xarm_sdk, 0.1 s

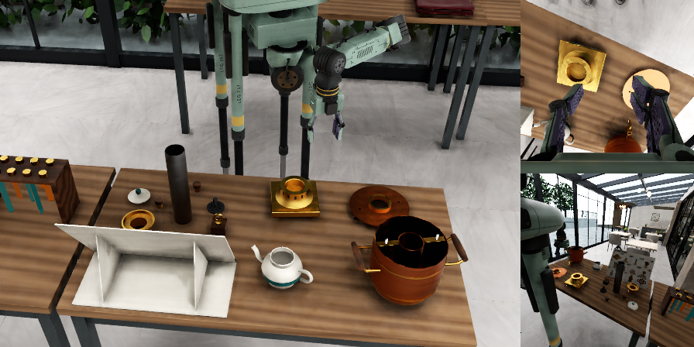R 535 6 244, 0 1 -100, 5 100 1, 71. Base. Camera 1785 -615 1243, -73 24 -64, 32 95 0
arm.set_servo_cartesian([534.5, 5.6, 244.2, 179.6, 0.0, 177.3])
arm.set_gripper_position(506)
base.move(0.0, 0.0, 0.0)

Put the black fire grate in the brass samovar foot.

arm.set_servo_cartesian([527.6, -45.6, 223.2, 180.3, -0.1, 176.3])
arm.set_gripper_position(258)
